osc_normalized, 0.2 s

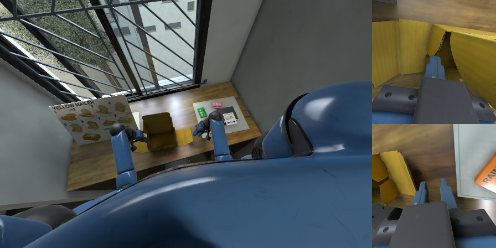R 385 -197 32, 5 41 -91, -12 -90 -41, 26. L 438 144 59, -4 -39 -92, -12 -91 39, 0. Base. Camera 87 -20 865, 43 -14 -89, -31 -95 0

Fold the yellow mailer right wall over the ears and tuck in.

[0.000, 0.000, 0.000, 0.004, -0.002, 0.001, 0.44, 0.000, 0.000, 0.000, 0.000, 0.000, 0.000, 0.91, 0.000, 0.000, 0.000]
